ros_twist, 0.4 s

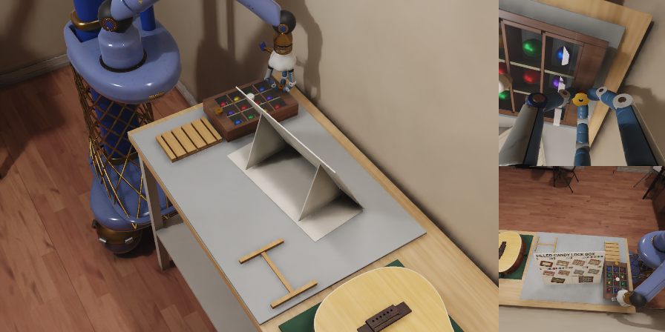R 421 410 80, 1 0 -100, 29 96 0, 19, tips 0 -18 146, 14 9 146, -14 10 146. Base. Camera 1755 -520 1441, -58 35 -73, 52 86 0

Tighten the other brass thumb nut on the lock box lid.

twist: {linear: {x: 0.000, y: 0.001, z: 0.000}, angular: {x: 0.01, y: 0.01, z: -2.09}}
gripper: {position: 0.004}
thumb: {thumb_x: 0.000, thumb_y: 0.000, thumb_z: 0.000}
index: {index_x: 0.000, index_y: 0.000, index_z: 0.000}
middle: {middle_x: 0.000, middle_y: 0.000, middle_z: 0.000}
cmd_vel: {linear: {x: 0.000, y: 0.000}, angular: {z: 0.000}}
